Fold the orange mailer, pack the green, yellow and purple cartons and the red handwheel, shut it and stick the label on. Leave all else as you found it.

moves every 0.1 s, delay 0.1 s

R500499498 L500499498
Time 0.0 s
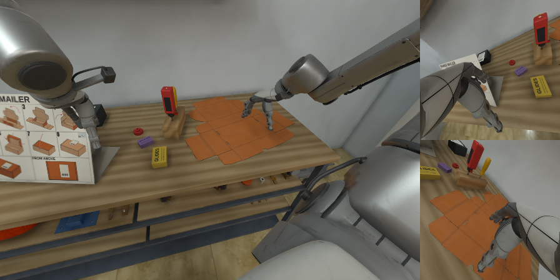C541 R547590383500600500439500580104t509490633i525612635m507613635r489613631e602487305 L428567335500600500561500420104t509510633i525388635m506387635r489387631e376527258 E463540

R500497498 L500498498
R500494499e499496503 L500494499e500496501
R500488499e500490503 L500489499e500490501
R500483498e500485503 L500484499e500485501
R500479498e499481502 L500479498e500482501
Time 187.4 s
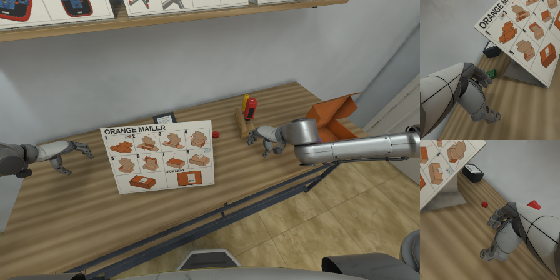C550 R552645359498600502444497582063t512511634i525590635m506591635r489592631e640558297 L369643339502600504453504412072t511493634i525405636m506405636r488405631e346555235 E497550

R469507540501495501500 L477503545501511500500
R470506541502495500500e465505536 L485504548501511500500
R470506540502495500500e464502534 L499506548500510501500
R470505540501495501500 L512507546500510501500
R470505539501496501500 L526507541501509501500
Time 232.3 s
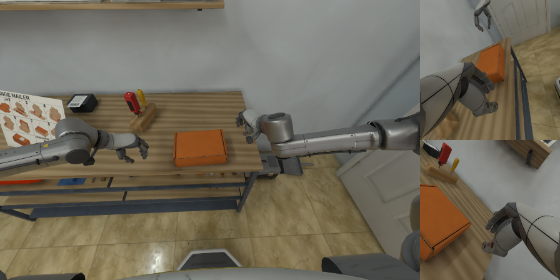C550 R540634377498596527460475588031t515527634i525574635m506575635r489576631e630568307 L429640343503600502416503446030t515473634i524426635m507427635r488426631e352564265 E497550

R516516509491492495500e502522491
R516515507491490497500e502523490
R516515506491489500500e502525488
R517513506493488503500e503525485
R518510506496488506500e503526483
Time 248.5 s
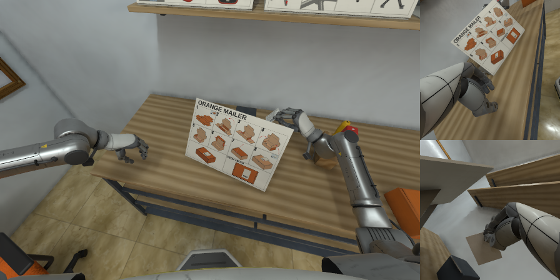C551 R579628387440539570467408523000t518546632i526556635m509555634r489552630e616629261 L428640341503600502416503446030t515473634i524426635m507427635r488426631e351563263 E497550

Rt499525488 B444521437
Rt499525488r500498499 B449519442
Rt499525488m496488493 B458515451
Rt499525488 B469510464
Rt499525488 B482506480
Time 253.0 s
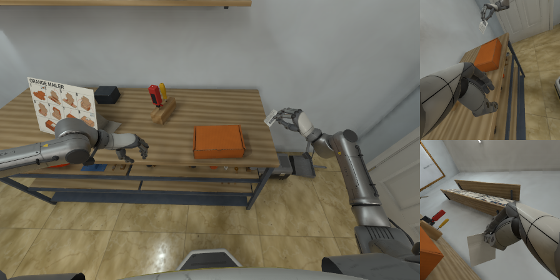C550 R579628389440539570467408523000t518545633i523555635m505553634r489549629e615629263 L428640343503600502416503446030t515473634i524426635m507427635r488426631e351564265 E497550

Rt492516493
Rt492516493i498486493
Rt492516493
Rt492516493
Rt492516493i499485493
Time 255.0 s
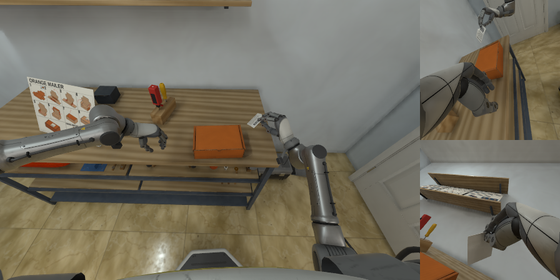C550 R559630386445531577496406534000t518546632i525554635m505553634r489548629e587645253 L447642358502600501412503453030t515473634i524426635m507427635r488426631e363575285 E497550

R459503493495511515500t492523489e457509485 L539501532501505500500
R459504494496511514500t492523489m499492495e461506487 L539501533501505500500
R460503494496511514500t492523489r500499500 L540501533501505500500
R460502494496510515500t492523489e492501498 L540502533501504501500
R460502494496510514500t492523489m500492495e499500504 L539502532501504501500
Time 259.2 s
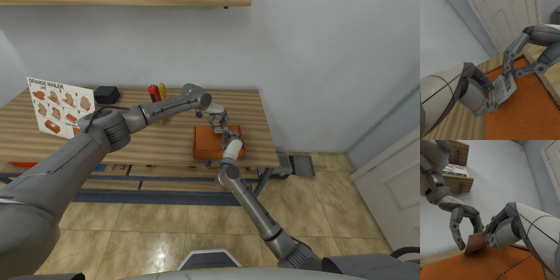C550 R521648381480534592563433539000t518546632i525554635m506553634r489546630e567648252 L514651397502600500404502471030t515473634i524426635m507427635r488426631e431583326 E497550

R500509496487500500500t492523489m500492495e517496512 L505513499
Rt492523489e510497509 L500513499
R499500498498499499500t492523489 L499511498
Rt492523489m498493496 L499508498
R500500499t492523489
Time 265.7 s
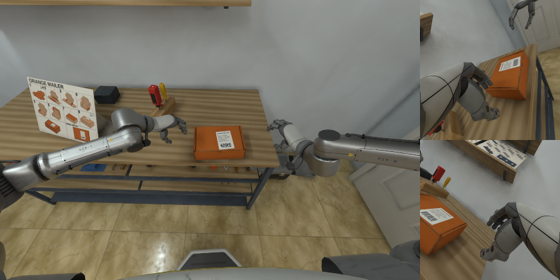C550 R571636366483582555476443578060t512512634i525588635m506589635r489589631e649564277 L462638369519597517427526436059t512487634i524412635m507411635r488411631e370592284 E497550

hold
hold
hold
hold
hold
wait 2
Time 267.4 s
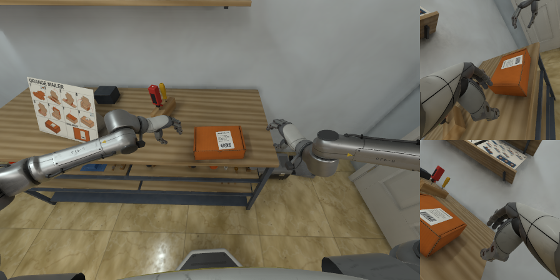C550 R568636369484579559478438576060t512512634i525588635m506589635r489589631e647571280 L464639371518597516426524438055t513484634i524413635m507413635r488413631e373591290 E497550

R473502524516507503500 L547505516496512507500t502490500i500511500m500511500r500510500
R472501524517507504500 L549505516496513508500t500499500i500501500m499500500r500505500e544485550
R471502522516507503500 L548505515496513508500t501488498i500506499m500503499r500504500
R467507519513506503500 L549505514496512508500t500501500i500502500m500502500
R465513516510505502500 L549507513496511507500t500498501i500504501r500502500
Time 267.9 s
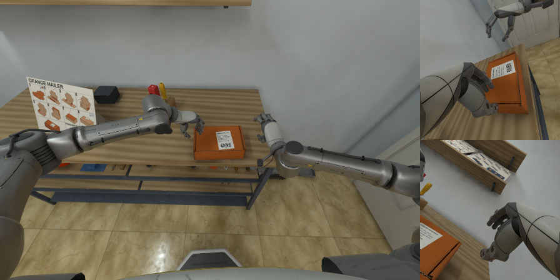C550 R554637383488559580491419558060t512512634i525588635m506589635r489589631e632598286 L488643379507600504411508455031t515471633i525425635m506422635r488424631e396584314 E497550

R468518511 L549508511498507504500t499501500i500499500m500499500
R474520506 L548509508t501485497i500507498m500503499
R484518501501500500500 L547512506t500500501i500501500m500501500
R494516499 L543514505t499499500i500501500
R499514498 L528514503t499507501i500497501m500501501
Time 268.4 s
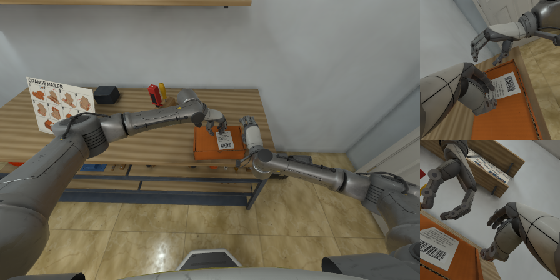C550 R542645387490553584494415553060t512512634i525588635m506589635r489589631e621610289 L512648383501600500407501463021t516465633i525429634m507426634r489426631e418586322 E497550

R500513499 L511513501t499504500
R498509499 L500514499
L498513499
Rt498490501 L499509500
Rt498488501 L499504500500500500500
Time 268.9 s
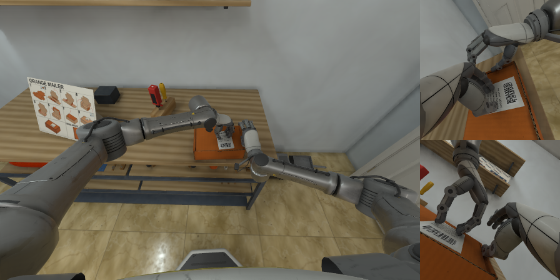C550 R541650388490553584494415553051t514521633i525588635m506589635r489589631e619612289 L520655385502600501407502463030t515472634i525427635m507427635r489426631e427590323 E497550

Rt498486501 L498504502500501500500m500499500
Rt497485501 L496504504500502500500e503496502
Rt497483501 L495504505500503499500
Rt497482501 L494504505500503499500t500500501
Rt497481500 L494504505500503500500t500499500i500501500
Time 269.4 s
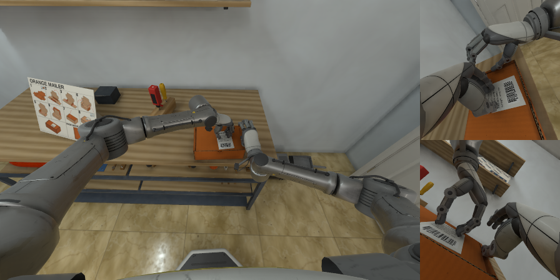C550 R541650388490553584494415553052t514520634i525588635m506589635r489589631e619612290 L519656387502600501406502466028t515471633i525427635m507427635r489426631e428589325 E497550

Rt497480499 L494504506500503500500t500495499i500504499m500502500
Rt497479499 L494504506500503500500t500496499
Rt496477499 L494504505500503500500t500498500
Rt496476499 Lt499501501i500500501m500499501
Rt496475498 Lt499503501i500498501
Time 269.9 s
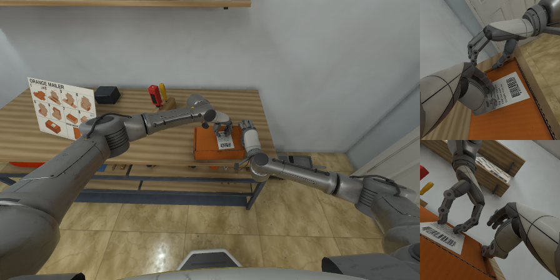C550 R541650388490553584494415553054t513519634i525588635m506589635r489589631e619612290 L517656389502600501404502471019t516465632i525430634m507429634r489426631e429587325 E497550

Rt496475498 Lt499504501
Rt496474498 L498504500500500500500t499505501
Rt496474498 Li500497500m500498501
Rt496473497 Lt499505501
hold
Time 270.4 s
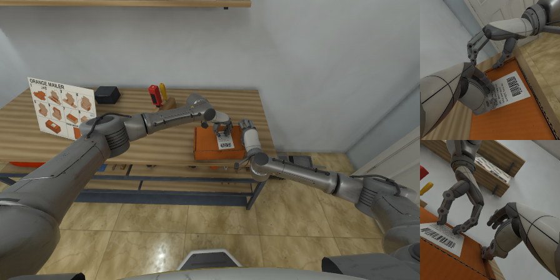C550 R541649388490553584493415552056t513517634i525588635m506589635r489589631e619612290 L517656389502600501404502471021t516466633i525428635m507429634r489426631e430588325 E497550

Rt496474497
Rt497477497 Lt499506502
Rt497480497
Rt497482497
Rt498485498 Lt499506501
Rt498486498
hold
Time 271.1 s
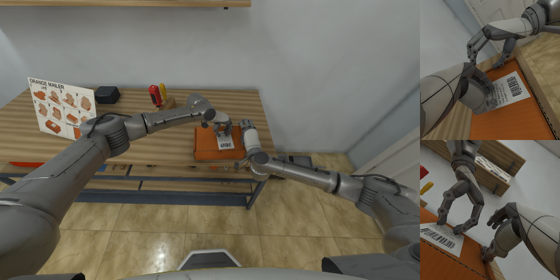C550 R541650388490554584493416553054t513519632i525588635m506589635r489589631e619612290 L518656389502600501404502471022t516466633i525427635m507429634r489426631e430587325 E497550

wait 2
L498504503
L499504506
L499504507
L499504508
L500504508
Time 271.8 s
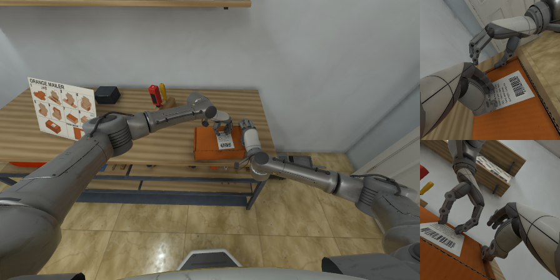C550 R541650388490554584493416553054t513518632i525588635m506589635r489589631e619612290 L518656392502600500404502471024t516469633i525427635m507429635r489426631e432587326 E497550

L500504507
hold
L498504502t500501500
L498504501
hold
Lt500498500i500501500m500499500
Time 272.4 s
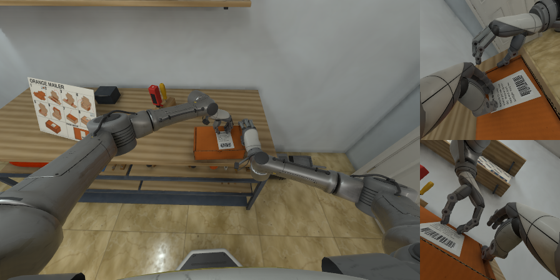C550 R541650388490554584493416553054t513518632i525588635m506589635r489589631e619612290 L518656394502600501404502471026t515470633i525428635m507428635r489426631e435586326 E497550

Lt500496500i500502500
R501504498 L498502500t500496500
R502492497 L498491500t499503501i500496501m500495501r500495500
R505479495t497480498i500505500m500505500r500505500 L494478497500499499500t497515501i500485501m500486501r500487500
R516473488500498500500t497483498i500508500m500508500r500508500 L481473490502496498500t496522501i500479501m500482501r500486500
R527474480499496499500t499496501i500509500m500509500r500509500e534468489 L466477482503493496500t497518500i500483500m500485500r500486500
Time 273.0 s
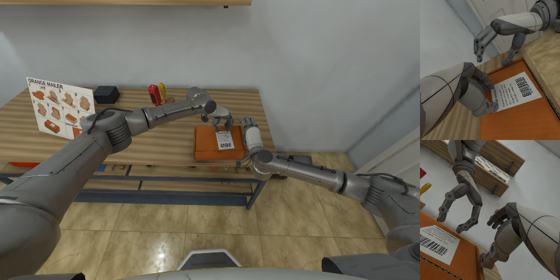C551 R543644386490554584494416554074t511501631i525591636m506591635r489592631e621609288 L516650392502600501405502470043t514478634i525419636m507418636r488417631e431584325 E497550

R537481474498494499500t500504503e539462481 L455484477502491495500e439502482
R543488472497493499500t501507503 L451489476502490494500e440505476
R546493472496493500500t500504502 L450493477502490494500
R546494472496493500500 L450494477502490495500
R542493475497494499500 L450494477502490495500
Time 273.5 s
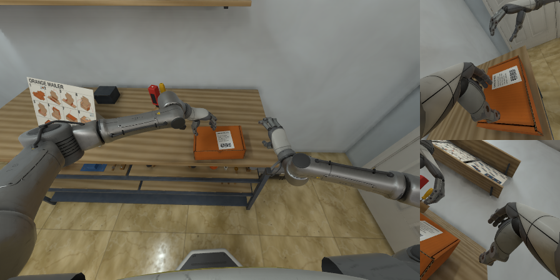C550 R567637371480559578485420558079t511503634i525598636m506599635r489599631e645585273 L491642381511599508413514453069t512491634i525406636m507407636r488406631e394587311 E497550

R534494479497495499500 L450494477502490494500
R519496487 L450493477502489494500
R506499495 L451493478502489495500
R500500499 L455495480502491496500
L463496483502493496500
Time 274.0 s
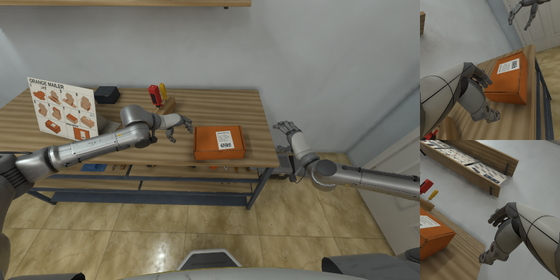C550 R576636366477562575482421559079t511503634i525598636m506599635r489599631e651576267 L466639370518597516425524438069t512492634i525406636m507407636r488406631e372591289 E497550

L478497490501495498500
hold
L499500499500500500500
hold
hold
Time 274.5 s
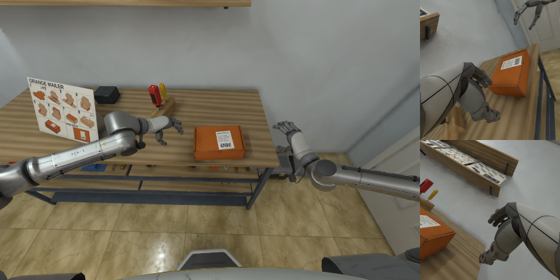C550 R576636366478562575482421559079t511503634i525598636m506599635r489599631e650576267 L461638368519597518428526436069t512492634i525406636m507407636r488406631e368591283 E497550

hold
hold
L500499499
hold
hold
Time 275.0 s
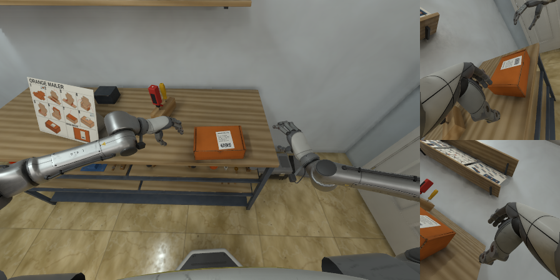C550 R576636366478562575482421559079t511503634i525598636m506599635r489599631e650576267 L461638368519597518428526436069t512492634i525406636m507407636r488406631e368591283 E497550

hold
hold
hold
hold
hold
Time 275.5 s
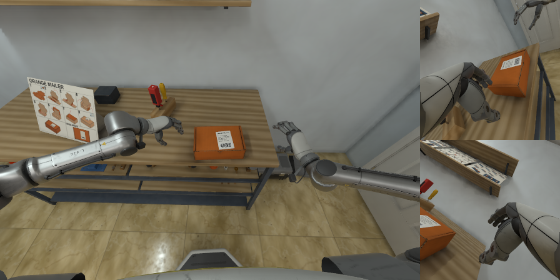C550 R576636366478562575482421559079t511503634i525598636m506599635r489599631e650576267 L461638368519597518428526436069t512492634i525406636m507407636r488406631e368591283 E497550

done
